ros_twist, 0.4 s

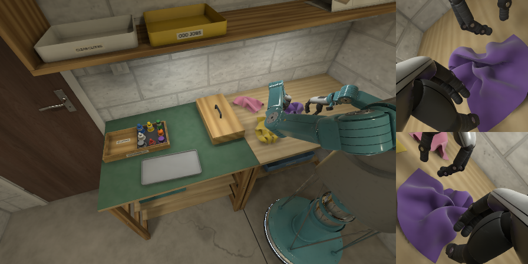R 455 -120 866, 0 -1 -100, 99 15 0, 22, tips 15 29 124, 21 65 125, 4 67 125. L 545 9 856, 0 0 -100, -32 95 0, 28, tips 15 -25 124, 21 -69 126, 4 -69 125. Base. Camera -122 687 1609, 65 -14 -75, -28 -96 -6

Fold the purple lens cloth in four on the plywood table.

right_twist: {linear: {x: 0.004, y: 0.016, z: -0.059}, angular: {x: 0.02, y: 0.00, z: 0.02}}
right_gripper: {position: 0.028}
right_thumb: {thumb_x: 0.003, thumb_y: -0.001, thumb_z: 0.000}
right_index: {index_x: 0.000, index_y: 0.000, index_z: 0.000}
right_middle: {middle_x: 0.000, middle_y: 0.000, middle_z: 0.000}
left_twist: {linear: {x: 0.002, y: -0.006, z: -0.045}, angular: {x: 0.00, y: 0.00, z: -0.01}}
left_gripper: {position: 0.028}
left_thumb: {thumb_x: 0.000, thumb_y: 0.000, thumb_z: 0.000}
left_index: {index_x: 0.000, index_y: 0.000, index_z: 0.000}
left_middle: {middle_x: 0.000, middle_y: 0.000, middle_z: 0.000}
cmd_vel: {linear: {x: 0.000, y: 0.000}, angular: {z: 0.000}}
